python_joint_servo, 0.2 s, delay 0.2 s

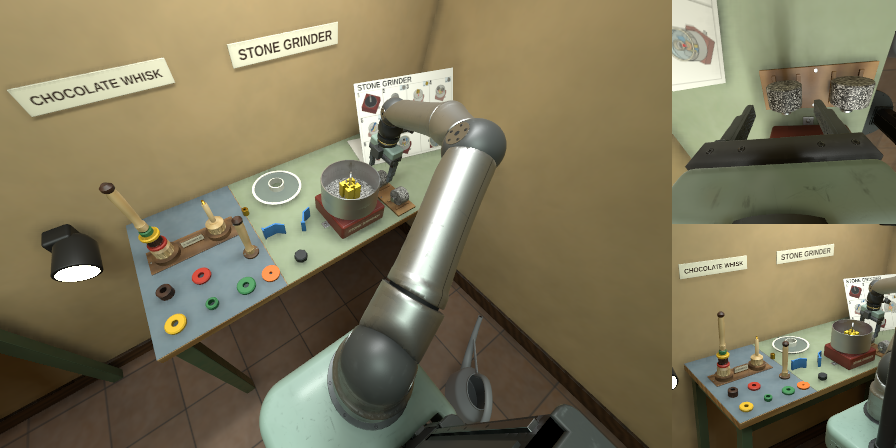R joints 68 59 48 73 -42 63 -109, 525 -433 82, 7 0 -100, -100 0 -7, 85. Torso joints 494. Camera -4 108 699, 52 -35 -78, -55 -83 0
arm.servo_j([1.193, 1.024, 0.841, 1.271, -0.740, 1.100, -1.894])
arm.gripper.move(0.085)
torso.move(0.494)

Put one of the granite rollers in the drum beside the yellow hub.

arm.servo_j([1.190, 1.079, 0.831, 1.279, -0.786, 1.052, -1.872])
